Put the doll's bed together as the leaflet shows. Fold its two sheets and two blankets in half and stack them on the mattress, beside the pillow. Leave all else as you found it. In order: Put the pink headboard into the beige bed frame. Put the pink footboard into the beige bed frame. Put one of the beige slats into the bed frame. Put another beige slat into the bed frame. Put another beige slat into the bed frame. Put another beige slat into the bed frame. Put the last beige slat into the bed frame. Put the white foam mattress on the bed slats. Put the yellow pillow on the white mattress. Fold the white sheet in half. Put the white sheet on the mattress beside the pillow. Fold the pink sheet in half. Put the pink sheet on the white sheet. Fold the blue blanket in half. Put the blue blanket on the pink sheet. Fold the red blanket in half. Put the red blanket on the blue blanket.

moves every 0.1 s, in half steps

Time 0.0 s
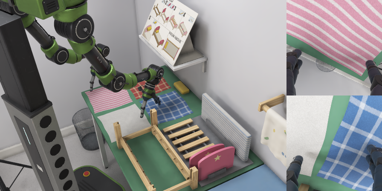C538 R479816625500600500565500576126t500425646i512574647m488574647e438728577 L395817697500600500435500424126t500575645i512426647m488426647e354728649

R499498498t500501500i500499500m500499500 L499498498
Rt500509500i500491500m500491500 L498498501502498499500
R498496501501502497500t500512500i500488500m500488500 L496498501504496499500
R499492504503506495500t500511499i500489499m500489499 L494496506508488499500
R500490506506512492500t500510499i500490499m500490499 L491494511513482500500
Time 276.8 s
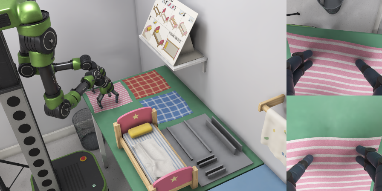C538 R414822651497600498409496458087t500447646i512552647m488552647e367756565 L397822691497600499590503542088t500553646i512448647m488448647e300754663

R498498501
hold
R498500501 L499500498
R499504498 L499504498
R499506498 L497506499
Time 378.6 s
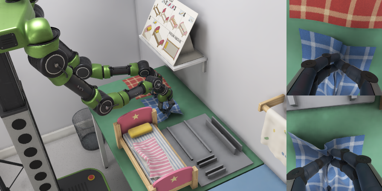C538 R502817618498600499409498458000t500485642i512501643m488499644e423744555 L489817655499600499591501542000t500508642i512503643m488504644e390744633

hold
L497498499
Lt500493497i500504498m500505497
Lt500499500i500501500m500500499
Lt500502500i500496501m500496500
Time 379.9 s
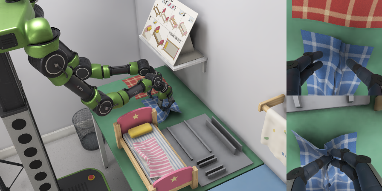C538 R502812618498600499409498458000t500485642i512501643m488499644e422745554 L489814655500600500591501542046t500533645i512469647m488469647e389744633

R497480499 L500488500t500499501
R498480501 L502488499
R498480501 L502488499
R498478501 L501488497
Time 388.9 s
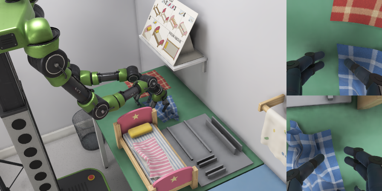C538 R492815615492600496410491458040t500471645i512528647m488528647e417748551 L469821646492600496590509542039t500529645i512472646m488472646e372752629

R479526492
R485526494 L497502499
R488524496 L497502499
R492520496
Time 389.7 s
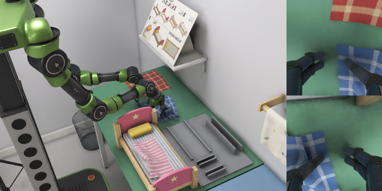C538 R488822614492600496410491458040t500471645i512528647m488528647e415749550 L469822646492600496590509542039t500529645i512472646m488472646e373752629

hold
R498500501 L497500499
R497504499 L497504499
R497508499 L497506499
R497508499 L497508499
R497508499
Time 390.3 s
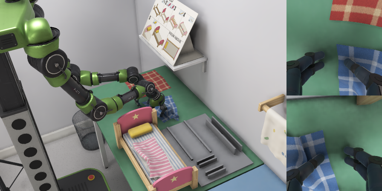C538 R488823614492600496410491458039t500471645i512528647m488528647e415748550 L469823646492600496590509542039t500528645i512472646m488472646e373751629

hold
R497506499 Lt500501501
Rt500499501 L497504499
R495504497t500498501 L496504499
R491504499 L494504500t500502501
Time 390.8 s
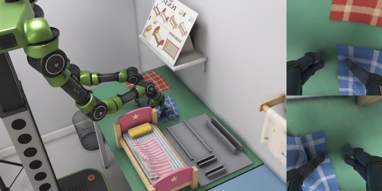C538 R489823614493600497410492458039t500472645i512528647m488528647e415748550 L469823646493600497590508542038t500528645i512472646m488472646e373751629

R486504496 L492504501
R482504496t500498501 L487504500
R475504495 L485506501t500502501
R472506497 L482504502
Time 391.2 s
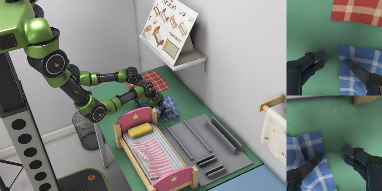C538 R487822614493600497409493458044t500467646i512528647m488528647e414749549 L468822646493600497591508542041t500531646i512472646m488472646e372752629

R469504495t500503500 L480506504
R469504495 L478506505t500499500
R468504494t500505499 L480506504
R469504495 L480504502t500497499
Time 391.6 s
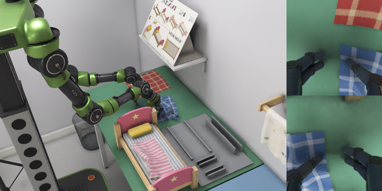C538 R482823613493600497410492458042t500468646i512528647m488528647e411751547 L466822646493600496591508542042t500532646i512472646m488472646e369753629

R470502493t500505499 L480504502
R471502495t500505500 L479504501t500496499
R471502495t500504500 L480504502t500496500
R471502495 L482504502t500496500
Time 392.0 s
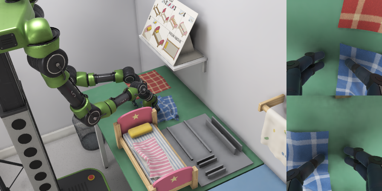C538 R478823613493600497410492458039t500472646i512528647m488528647e408752545 L464823647493600496590508542040t500530646i512472646m488472646e367753628

R470502493 L482504502
R470502493 L481504500
R473504494 L481504500t500497500
R473504494 L482506502
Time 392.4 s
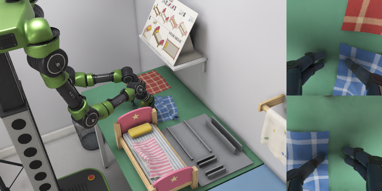C538 R474823612493600497410492458039t500472646i512528647m488528647e405753543 L461822647493600497591508542040t500529646i512472646m488472646e365754628

R475504495 L484506501
R480502496t500501500 L485504501
R484502497t500500499 L487504500
Lt500497499
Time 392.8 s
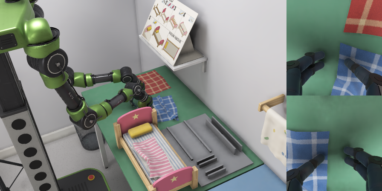C538 R471823612493600497410492458040t500471645i512528647m488528647e403754542 L460822647493600497591508542039t500529646i512472646m488472646e364754628

hold
Rt500501500
L494504500
Lt500498500
hold
R496504499 L492504501
R491504499 L490506501t500499500
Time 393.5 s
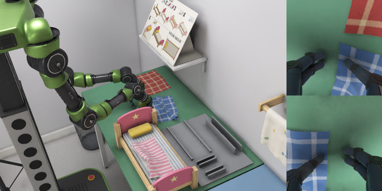C538 R471823612493600497410492458040t500471645i512528647m488528647e403754541 L460823647493600497590508542038t500528645i512472646m488472646e363754628

R484504497t500501501 L484506501
R477504495 L478506503
R471504495 L472504505
R467504494t500504500 L468504504
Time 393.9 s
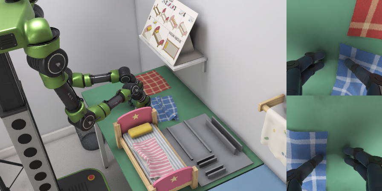C538 R468823611493600497410493458042t500469646i512528647m488528647e401754540 L457823648493600497591508542039t500529645i512472646m488472646e361755628

R464504493 L466504505t500498501
R464504493 L466504505
R464502493t500504499 L466504505
R464502493t500504499 L465506503
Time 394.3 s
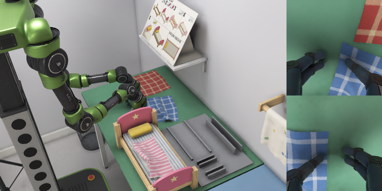C538 R463823611493600497410492458040t500471646i512528647m488528647e398755538 L453822649493600497591508542040t500530646i512472646m488472646e357755627

R467502494 L465506501
R467502494 L464504499t500497499
R467502494 L463504497t500496499
R467502494t500501500 L465504497
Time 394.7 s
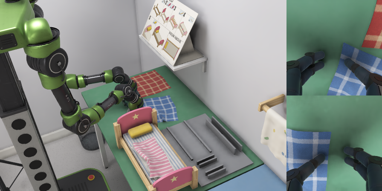C538 R458823610493600497410492458038t500472645i512528647m488528647e396756535 L448822649493600497590508542039t500529646i512472646m488472646e352756627

R467502494 L467504496
R467502494 L469502495
R466502492t500501500 L468502494
R466502492t500500501 L467502494
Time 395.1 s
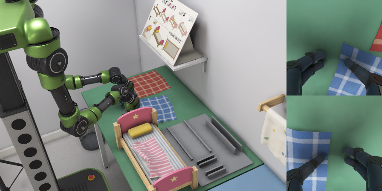C538 R452823609493600497410492458039t500472645i512528647m488528647e393756532 L443822648492600496590508542039t500529646i512472646m488472646e348756626

R466502492t500500501 L467504494
R466502492t500501500 L467504496
R466504492t500501499 L469502495
R466502492 L468502494
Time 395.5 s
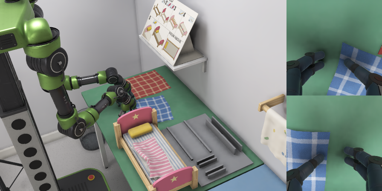C538 R447823608493600497410492458041t500470646i512528647m488528647e391756529 L439823647493600497590508542039t500529646i512472646m488472646e343757625

R466502492 L468504494
R466502492t500502500 L468502492
R466500492 L470502491t500498499
R468502492 L469502489
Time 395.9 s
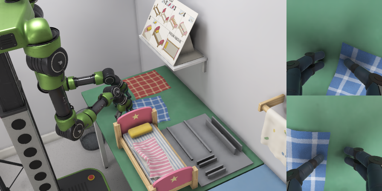C538 R442823607493600497410492458040t500470645i512528647m488528647e389756527 L434823646492600496590508542038t500528645i512472646m488472646e339756624

R469502489t500502500 L472502486t500499500
R469502489t500502500 L473502483
R472502484 L475502483
R473502482t500503500 L475502483t500499500
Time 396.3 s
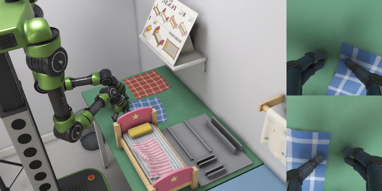C538 R438823606493600497410492458041t500470646i512528647m488528647e388757524 L430823644492600497590508542039t500529645i512472646m488472646e335756623

R477502480 L475504483
R479502480 L477502482
R484502482 L482502485
R489502487 L486504490
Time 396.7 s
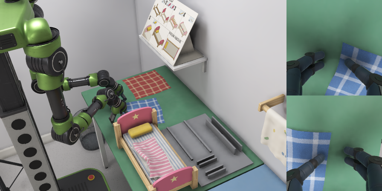C538 R435823603493600497410492458040t500471646i512528647m488528647e386756520 L427823642492600497590508542040t500530645i512472646m488472646e331756623

hold
Rt500502499
Lt500497500
hold
R497502497t500501500 Lt500496500
hold
R499500498 L497502497t500497499i500501500m500501500
R501496497 L499498496t500494499i500504500m500504500
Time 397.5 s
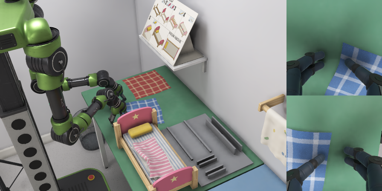C538 R434823602492600497410492458039t500472645i512528647m488528647e386756519 L427822642493600497590508542040t500530646i512473646m488473646e330756623

R506490498500502500500 L504492499t500498499i500501500m500501500
R511480501500504500500 L511482503t500500501i500499500m500499500
R522474503500506500500t500499501 L521474506500502500500t500502501
R532472506500506500500 L530474507
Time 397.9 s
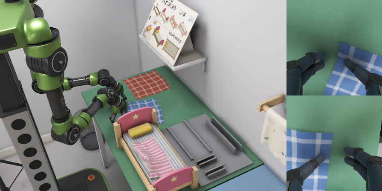C538 R436820602492600496409491460039t500472645i512528647m488528647e386756520 L429820642492600496590509542038t500528646i512473646m488473646e332756623

R540476508501508497500t500499500 L539478510501504497500
R547480508501510497500 L546482512501504497500
R551484507501512496500 L551484513503506497500
R552486506501512496500 L552486512503506497500
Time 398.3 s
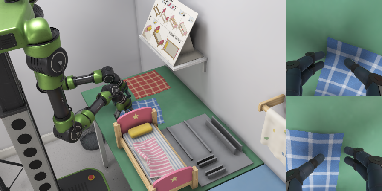C538 R444817604493600497407492464039t500471645i512528647m488528647e388757524 L436817644493600497592508540039t500529646i512473646m488473646e339756624

R554490505501512496500 L550490511501506496500
R555494507501512496500 L552494510501506496500
R555498507501512496500 L552498512501506496500
R555502507501514496500 L552500512501506496500
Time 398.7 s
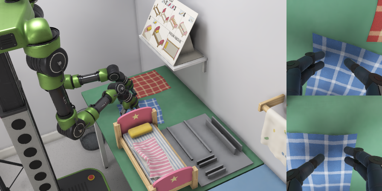C538 R453816605495600498404494471039t500471645i512528647m488528647e391756529 L445816646495600498593506536039t500529646i512473646m488473646e346756625

R552502506501514496500 L550502511501506496500
R548504505501512496500 L546502510
R539504504501510497500 L536504507501504497500
R528502501501506497500 L527502504
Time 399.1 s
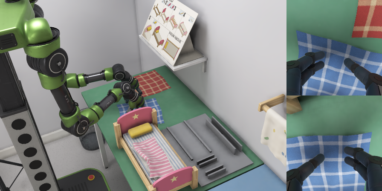C538 R462817606496600499403496478039t500471645i512528647m488528647e395756533 L453817648496600498594504534039t500529646i512473646m488473646e354756627

R517500501 L515500501501502497500
hold
hold
L500500500
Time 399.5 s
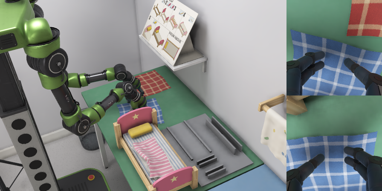C538 R464817606497600499402497479039t500471645i512528647m488528647e396756534 L455817648497600499594503533039t500529646i512473646m488473646e355756627

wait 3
L497498499
hold
R500500500 L499500498
R502502499 L502502499
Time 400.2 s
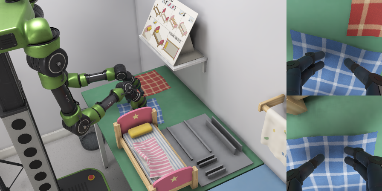C538 R464817606497600499402497479039t500471645i512528647m488528647e396756534 L455817648497600499594503533039t500529646i512473646m488473646e355756627

R506504500 L504504501
R508506499 L509506501
R510508499 L511506501
R510508499 L511508501502502499500
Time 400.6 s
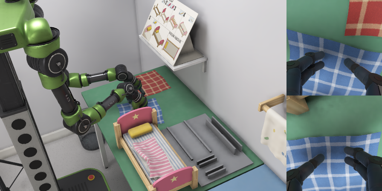C538 R466818606497600499402497479039t500471645i512528647m488528647e396755535 L457818648497600499594503533039t500529646i512473646m488473646e357755627

R510510499 L511508501
R510510499 L509510501
R508512499 L506510500
R506512500 L504512501
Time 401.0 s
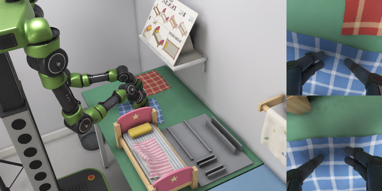C538 R467820606497600499402497479039t500471645i512528647m488528647e397755536 L459820649497600500595503532039t500529646i512473646m488473646e359755628

R502512499 L504510499
R500510500 L502510499
R500508500 L500506500
hold
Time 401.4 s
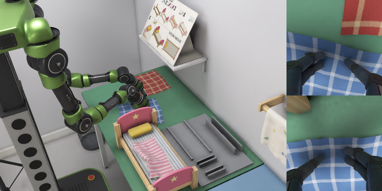C538 R468822606497600499402497479039t500471645i512528647m488528647e398755536 L459822649497600500595503532039t500529646i512473646m488473646e359755628

hold
L497500499
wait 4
R497504499 L500504500
R497508499 L500508500
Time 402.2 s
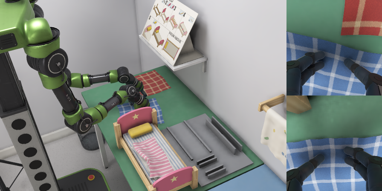C538 R468822606497600499402497479039t500471645i512528647m488528647e398755536 L459822649497600500595502532039t500529646i512473646m488473646e359755628

R497512499 L500510500
R499510498 L497510499
R497510499 L497510499t500501500
R497510499500498500500i500499500m500499500 L497508499
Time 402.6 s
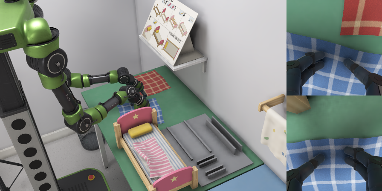C538 R468823606498600500402498479039t500472645i512528647m488528647e398755537 L459823649498600500595501532038t500528645i512473646m488473646e360755628

R497508499
R497506499t500499501 L497506499
Lt500502501
R497506499500500500500
Lt500503501
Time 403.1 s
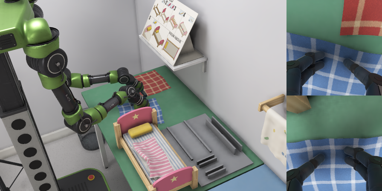C538 R468823606498600500402498479039t500472645i512528647m488528647e398755536 L459823649499600500595501532037t500527645i512473646m488473646e360755628

hold
Ri500498500m500498500
Lt500503501
Lt500504501
hold
Rt500505501i500494500m500494500 Lt500497501i500504501m500504501
Rt500505500 Lm500504500
Rt500506500m500494500 Lt500496500i500505500m500505500
